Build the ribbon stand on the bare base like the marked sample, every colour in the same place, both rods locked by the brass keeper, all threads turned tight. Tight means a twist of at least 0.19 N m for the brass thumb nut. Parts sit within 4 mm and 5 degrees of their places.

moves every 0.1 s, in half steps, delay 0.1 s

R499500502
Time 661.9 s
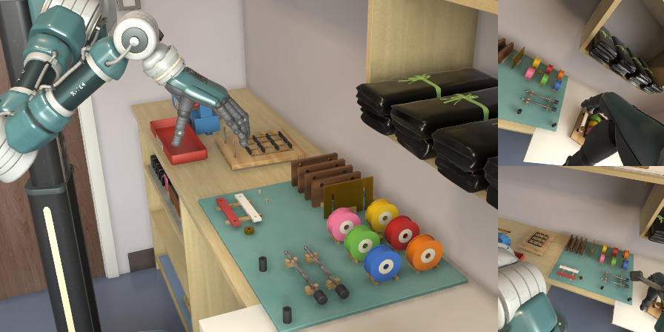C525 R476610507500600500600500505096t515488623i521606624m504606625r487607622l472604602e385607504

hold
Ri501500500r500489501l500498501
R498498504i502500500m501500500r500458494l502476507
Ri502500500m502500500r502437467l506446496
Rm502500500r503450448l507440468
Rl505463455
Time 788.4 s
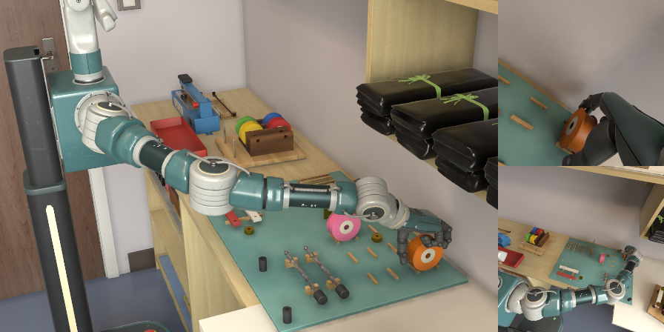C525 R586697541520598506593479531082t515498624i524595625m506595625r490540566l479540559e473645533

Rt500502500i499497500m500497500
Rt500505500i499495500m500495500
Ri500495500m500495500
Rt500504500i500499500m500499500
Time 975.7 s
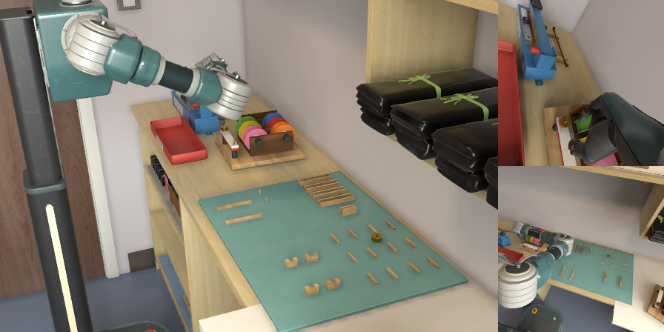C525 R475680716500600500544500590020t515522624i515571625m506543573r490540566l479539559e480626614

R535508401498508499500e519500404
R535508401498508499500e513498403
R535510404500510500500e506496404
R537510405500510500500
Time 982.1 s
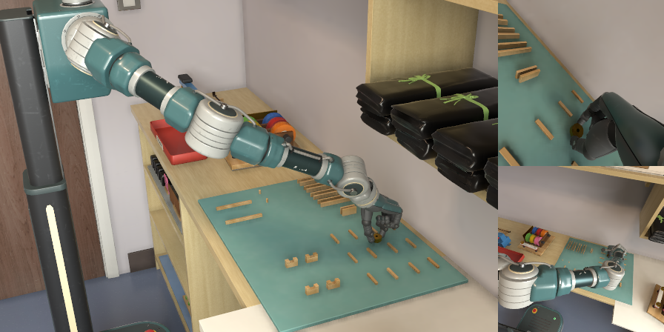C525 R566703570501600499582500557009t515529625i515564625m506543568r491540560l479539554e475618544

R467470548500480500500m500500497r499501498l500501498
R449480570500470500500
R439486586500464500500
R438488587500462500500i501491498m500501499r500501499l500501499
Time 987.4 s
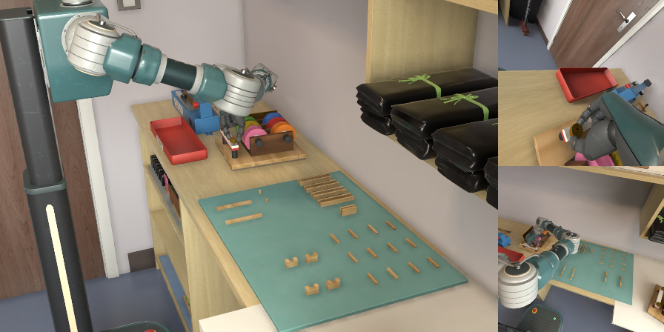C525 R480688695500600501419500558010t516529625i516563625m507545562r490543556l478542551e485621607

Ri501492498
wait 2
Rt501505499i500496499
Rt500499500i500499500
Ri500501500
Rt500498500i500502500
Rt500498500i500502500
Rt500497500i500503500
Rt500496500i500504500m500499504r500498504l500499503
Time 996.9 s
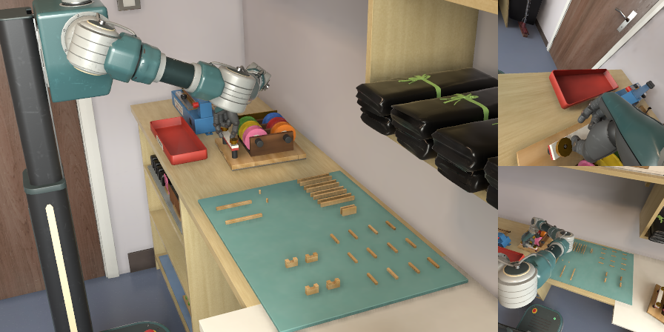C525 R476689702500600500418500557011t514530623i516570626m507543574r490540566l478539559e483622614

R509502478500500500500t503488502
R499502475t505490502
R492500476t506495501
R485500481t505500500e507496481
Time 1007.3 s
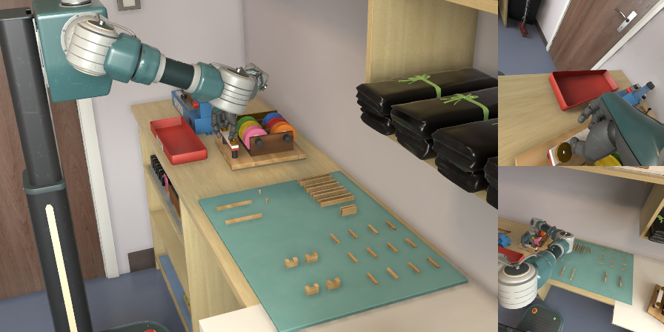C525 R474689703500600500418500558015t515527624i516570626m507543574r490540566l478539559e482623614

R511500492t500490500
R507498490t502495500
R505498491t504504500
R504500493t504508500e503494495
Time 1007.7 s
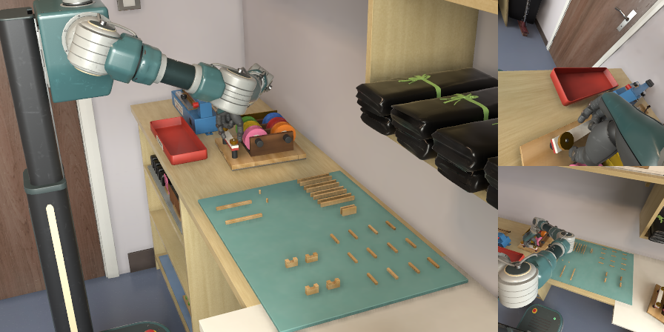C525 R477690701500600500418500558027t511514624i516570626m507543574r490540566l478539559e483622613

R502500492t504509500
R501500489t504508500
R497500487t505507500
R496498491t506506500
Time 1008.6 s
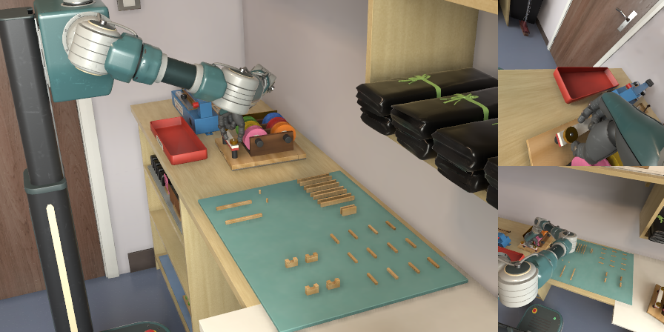C525 R479690699500600500418500557019t511523624i516570626m507543574r490540566l478539559e484622611

R503498508t510506499
R504498509500500500500
R504498504
R501498494t503505500
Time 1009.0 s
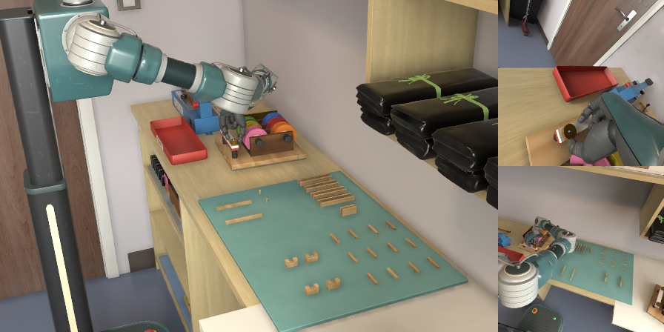C525 R480690700500600500418500557018t519523624i516570626m507543574r490540566l478539559e483622612

R499498484t501504500
R495498479t500503500
R490498479t499502500
R491500487t498501500
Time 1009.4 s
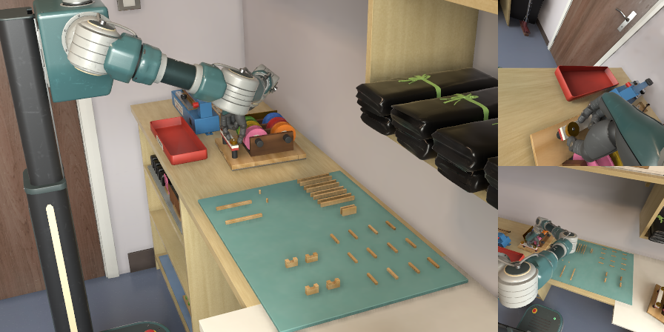C525 R481689697500600500418500557016t520526624i516570626m507543574r490540566l478539559e484622609

R496500496t497499500
Rt496497500
Rt497497500
hold
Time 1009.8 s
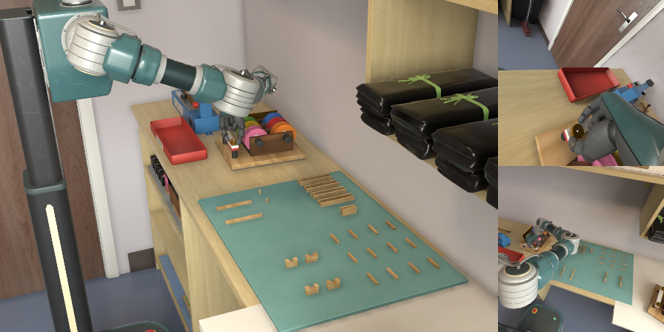C525 R480689695500600500418500557016t517526624i516570626m507543574r490540566l478539559e485622607

hold
Rt500505500i500495500
hold
Rt500505500i500494500
Rt499500500i500494500
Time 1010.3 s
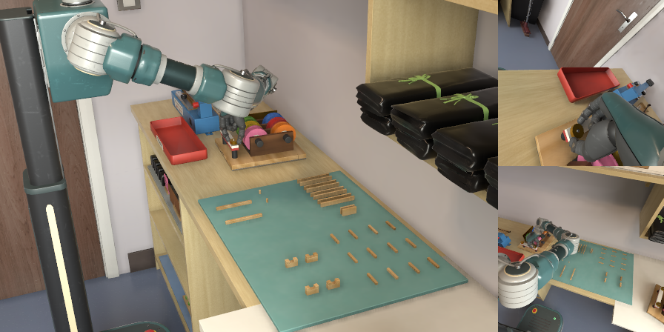C525 R480689695500600500418500558012t515527624i516566626m507543574r490540566l478539559e485622607

Rt500507498i500493498
Rt502524492i504477491m500500497r500501498l501500498
Rt504538482i507465481r500500497
Rt505541479i508461477m500500497r500500497l501500497
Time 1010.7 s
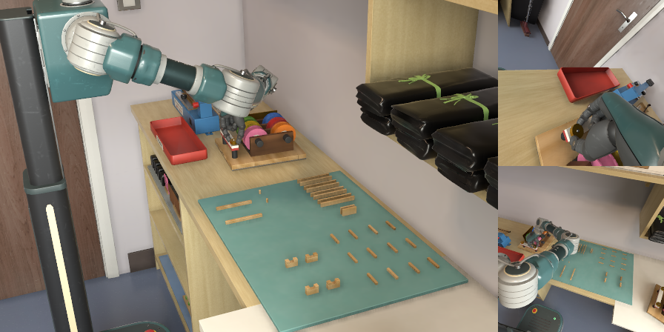C525 R480689695500600500418500558009t516529624i516563625m507544573r490541564l479539558e485622607

Rt504541479i507460477m500500497r500500497
Rm500500497r500500497l500500498
Rm500500497r500500497l500500498
R497498501m500500497r500500497l500501498
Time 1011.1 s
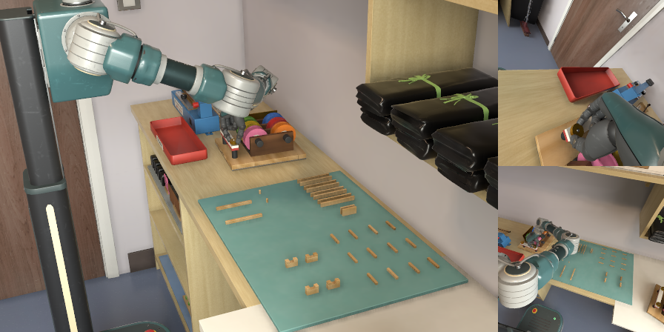C525 R480690695500600500418500558008t516531624i516563625m507544569r490540561l479539555e485622607

hold
R497498501500506500500m500500497r500501498l500501498
R497498501500522500500
R497498501500534500500m500500497r499501498l500501498e507496472
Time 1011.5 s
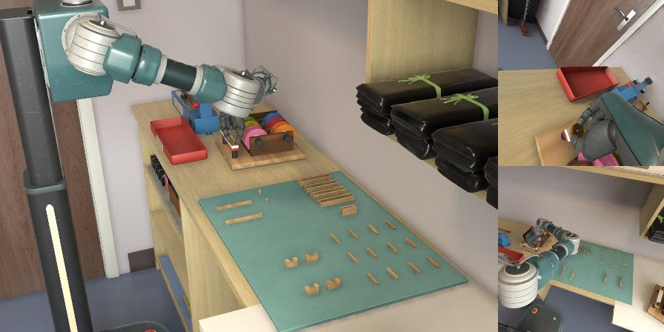C525 R480689695500600500421500561008t516531624i516563625m507544565r491541558l479541553e485622607

R497498501500538500500
R499498502501538498500
R499498502501538498500t509540479m500501499r500502499
R501498503500538500500
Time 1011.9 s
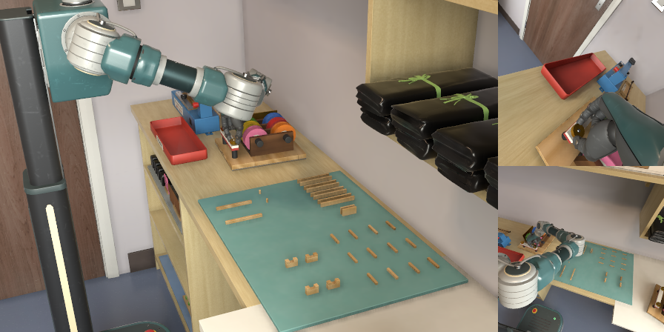C525 R480690695500600500441500581007t510531623i517563625m507544563r490541557l478541551e486621600

R501498503500538500500
R501498503501538498500t514540480e509484482
R501498503501538498500
R502498501501538498500t515540479
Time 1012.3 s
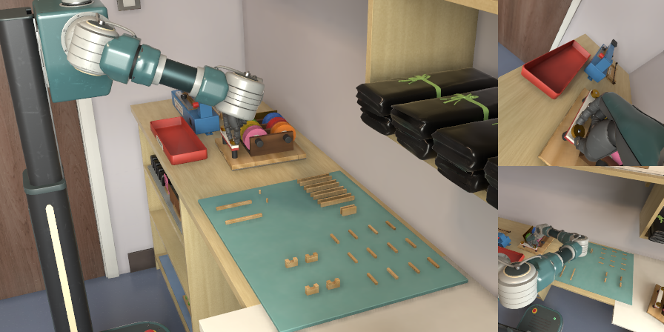C525 R480689695500600500466500594007t509531623i517562625m507545562r490543556l478541551e488620595

R502498501501540498500
R502498501498540499500
R502498501498538499500t516541478i507462478
R502498501499538497500
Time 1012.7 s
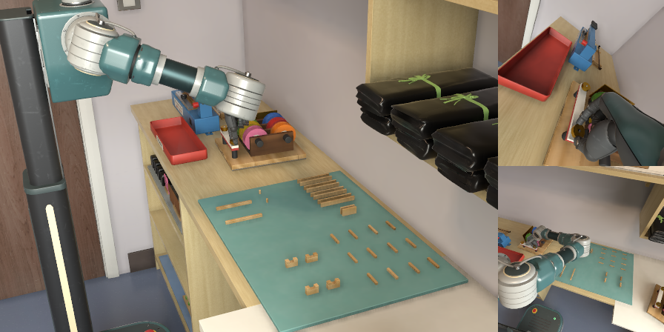C525 R480689695500600500493500600007t509531623i517562625m507545562r490543556l478541551e488619592

R502496501501540498500
R502496501500540500500
R502498501500540500500
R500498500498536499500t516541478i508462479
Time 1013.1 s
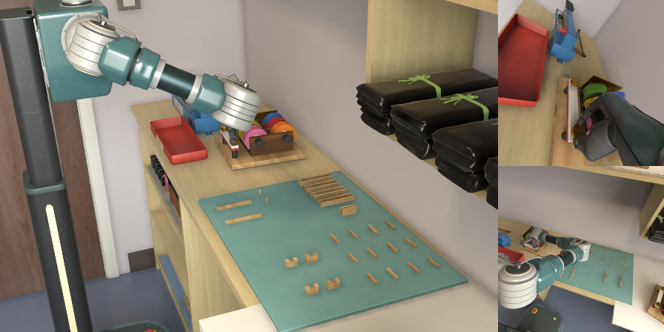C525 R480689695500600500518500598007t511531623i516562625m507545562r490543556l478541551e486624591

R500496500498526499500
R500496500501516498500
R500496500501514498500
R500496500498514499500
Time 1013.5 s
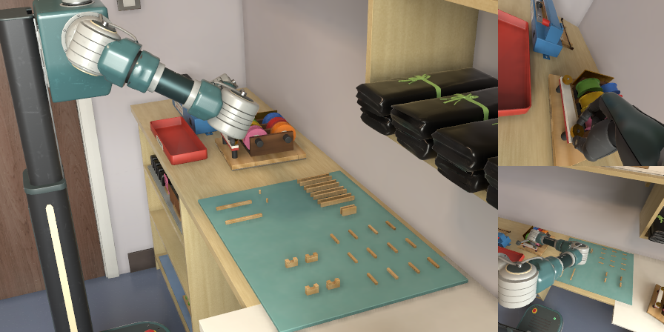C525 R480689695500600501537499593007t511531624i516562625m507545562r490543556l478541551e483629591

R500498500498514499500
R498498499500514500500t516542477i508463479
R498496499500514500500
R498496499500514500500
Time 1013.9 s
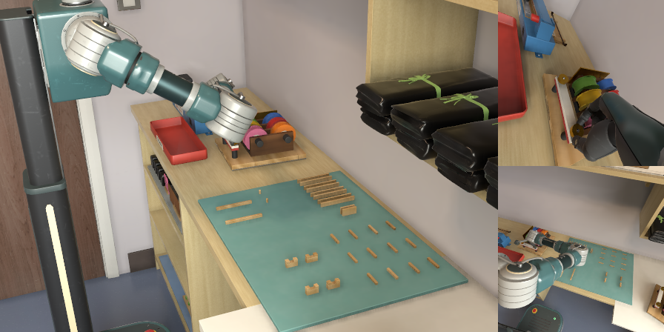C525 R480690695500600501546499589007t512531624i516562625m507545562r490543556l478541551e482631591

R498496499500514500500
R497498501498514499500
R497498501498514499500
R497500501500498500500
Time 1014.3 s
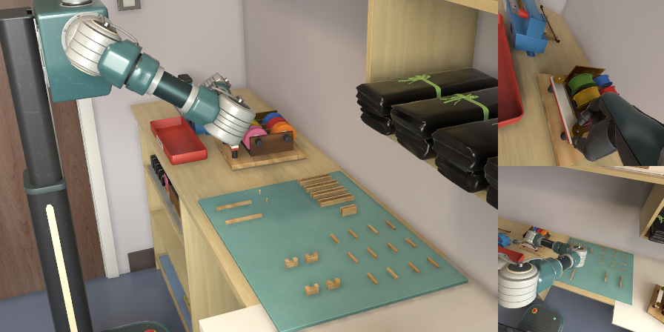C525 R480690695500600500554500584008t512531624i516562625m507545562r490543556l478541551e481633592

Rt517542477i508463480
R498498499
hold
hold
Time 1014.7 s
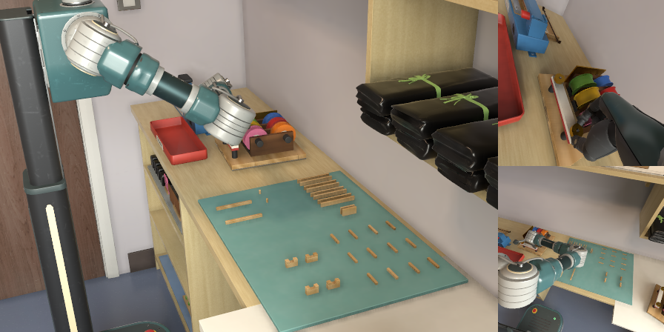C525 R480690695500600501552500586008t514531624i516562625m507545562r490543556l478541551e481633592

Rt514537481i506468484
Rt507517495i502485495
Rt500499500i500501500
Rt500499500
R497500501t501498500i500501500
R497500501500502500500t501498500i500501500
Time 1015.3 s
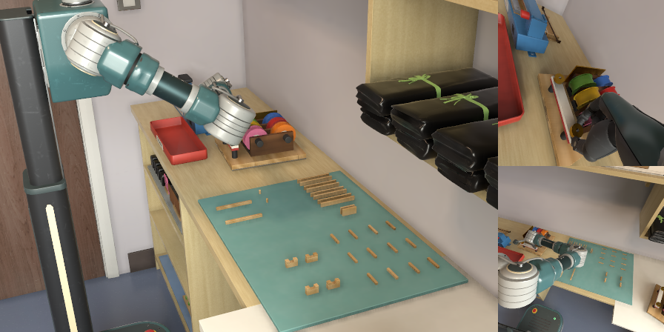C525 R480689695500600500552500585011t513528624i516565625m507545562r490543556l478541551e481633592

Rt501496500i500504500m500500501
Rt501494500i499507500m500499505r500499502l500499504
Rm500498507r500498506l500499503
Rt501498500i500502500m499498507r500499504l501498506
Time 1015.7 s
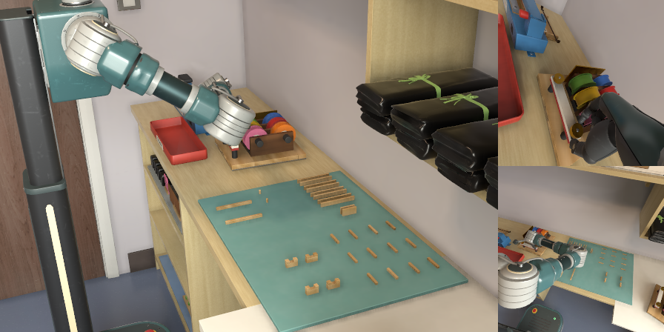C525 R480689695500600500553500585019t514523624i515571625m507544566r490542557l478541553e481633592

Ri500499500m499500506r500497504l501499504
R497486501m500501504r500498504l501499504
R497468501t500498500i499502500m500500502l500500502
R494450499t500492500i500508500m500501502
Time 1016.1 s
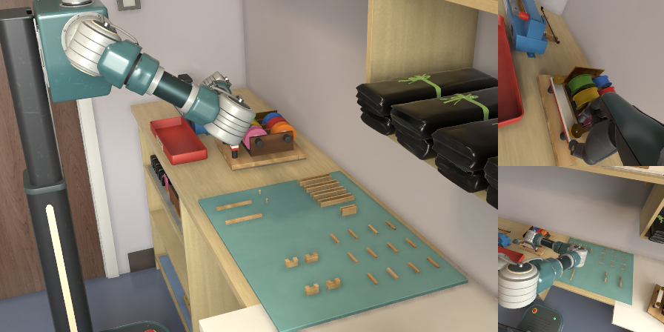C525 R480687695500600501553499585020t515522624i515571625m506543573r490539564l479539558e481633592

R488438494t500487500i500513500r500501501l500500501
R472432484t500484500i500516500r500501501e516472490
R456432471t500482500i500517500r500501501e514474485
R448438465t500482500i500517500e512480486
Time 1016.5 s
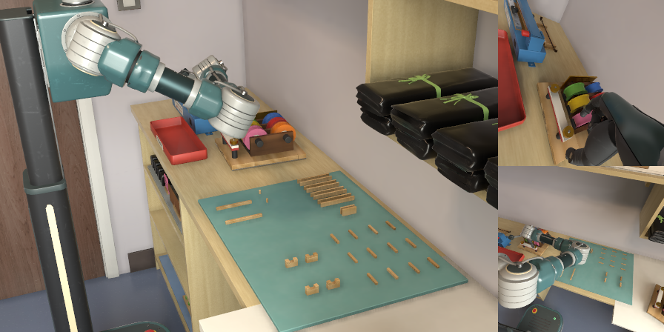C525 R476674692500600501553499585043t515507624i515587626m506544574r490540565l478539560e484628591

R449444468t500483499i500515498r500500501
R459456475
R472472484
R484486492
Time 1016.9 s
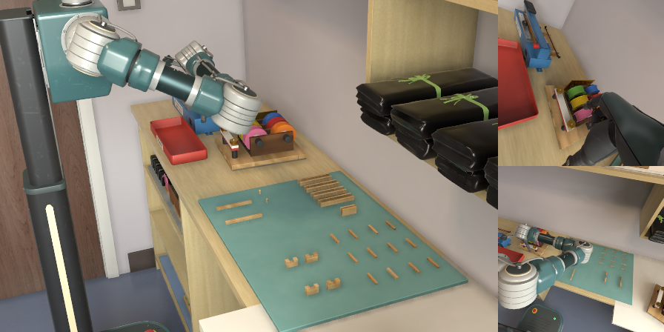C525 R467663686500600501553499585071t515488623i515604624m506544574r490540566l479539560e486625588

hold
hold
hold
hold
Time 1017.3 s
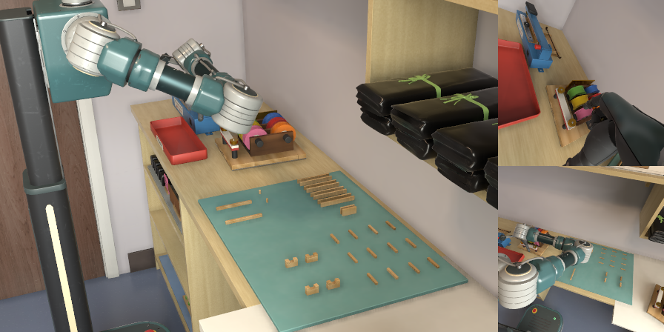C525 R466662685500600501553500585072t515488623i515605624m506544574r490540566l479539560e486624588

hold
hold
hold
hold
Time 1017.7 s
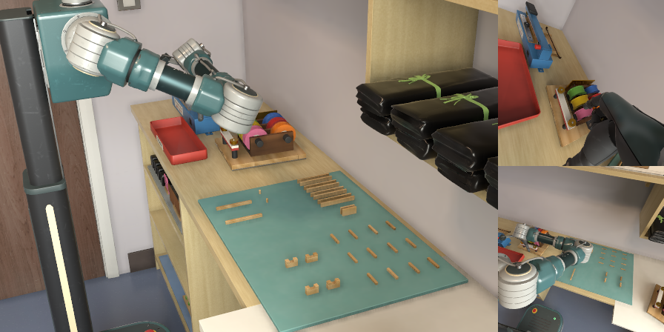C525 R466662685500600501553500585072t515488623i515605624m506544574r490540566l479539560e486624588

hold
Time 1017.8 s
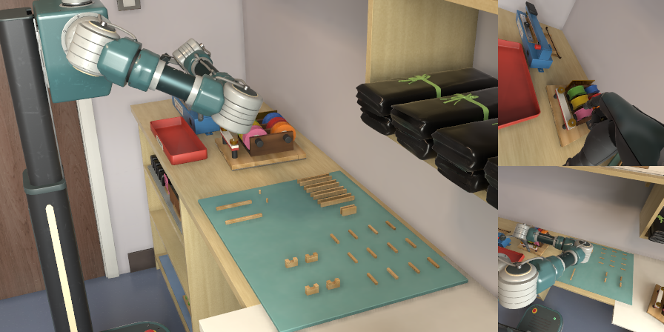C525 R466662685500600501553500585072t515488623i515605624m506544574r490540566l479539560e486624588

hold
hold
hold
hold
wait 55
done
